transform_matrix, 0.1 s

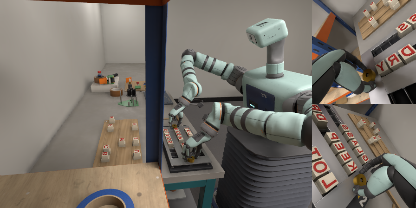R 519 -79 39, -1 -1 -100, 96 26 -1, 16, tips 12 19 104, 17 60 106, 6 37 54. L 520 173 38, -1 -1 -100, -97 -23 1, 18, tips 13 -18 104, 13 -62 105, 5 -37 54. Base. Camera 744 679 470, -15 -92 -37, -99 16 2
right matrix: -0.264 0.964 -0.007 0.519 0.964 0.264 -0.011 -0.079 -0.008 -0.010 -1.000 0.039; gripper: 0.016; thumb: 0.012 0.019 0.104; index: 0.017 0.060 0.106; middle: 0.006 0.037 0.054
left matrix: 0.230 -0.973 -0.007 0.520 -0.973 -0.229 -0.009 0.173 0.007 0.009 -1.000 0.038; gripper: 0.018; thumb: 0.013 -0.018 0.104; index: 0.013 -0.062 0.105; middle: 0.005 -0.037 0.054
base: 0.000 0.000 0.000

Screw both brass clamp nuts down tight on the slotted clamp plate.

right matrix: -0.654 0.757 -0.005 0.518 0.757 0.654 -0.004 -0.080 0.000 -0.007 -1.000 0.038; gripper: 0.019; thumb: 0.013 0.018 0.104; index: 0.014 0.061 0.106; middle: 0.006 0.037 0.058
left matrix: 0.626 -0.780 -0.006 0.521 -0.780 -0.626 -0.003 0.172 -0.001 0.006 -1.000 0.038; gripper: 0.019; index: 0.013 -0.061 0.105; middle: 0.005 -0.037 0.059
